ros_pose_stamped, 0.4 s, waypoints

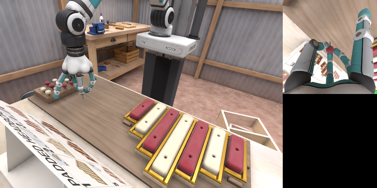R 647 -40 144, 0 -1 -100, 0 100 -1, 19, tips 0 -18 146, 100 -32 140, 10 15 146, -10 14 146, -89 -29 145. Base. Camera 961 424 474, -73 -41 -54, -54 84 9
pose: {position: {x: 0.6469, y: -0.0398, z: 0.1442}, orientation: {x: 0.001, y: 1.000, z: -0.003, w: 0.001}}
gripper: {position: 0.0195}
thumb: {thumb_x: 0.0000, thumb_y: -0.0176, thumb_z: 0.1461}
index: {index_x: 0.0997, index_y: -0.0323, index_z: 0.1402}
middle: {middle_x: 0.0104, middle_y: 0.0148, middle_z: 0.1461}
ring: {ring_x: -0.0100, ring_y: 0.0143, ring_z: 0.1458}
little: {little_x: -0.0893, little_y: -0.0287, little_z: 0.1448}
base: {forward: 0.0000, left: 0.0000, turn_left: 0.000}

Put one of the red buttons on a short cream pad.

pose: {position: {x: 0.6237, y: 0.1107, z: 0.1434}, orientation: {x: 0.001, y: 1.000, z: 0.000, w: -0.001}}
gripper: {position: 0.0046}
thumb: {thumb_x: 0.0000, thumb_y: -0.0090, thumb_z: 0.1412}
index: {index_x: 0.0997, index_y: -0.0323, index_z: 0.1404}
middle: {middle_x: 0.0060, middle_y: 0.0074, middle_z: 0.1415}
ring: {ring_x: -0.0053, ring_y: 0.0090, ring_z: 0.1426}
little: {little_x: -0.0892, little_y: -0.0287, little_z: 0.1448}
base: {forward: -0.0002, left: -0.0001, turn_left: 0.000}
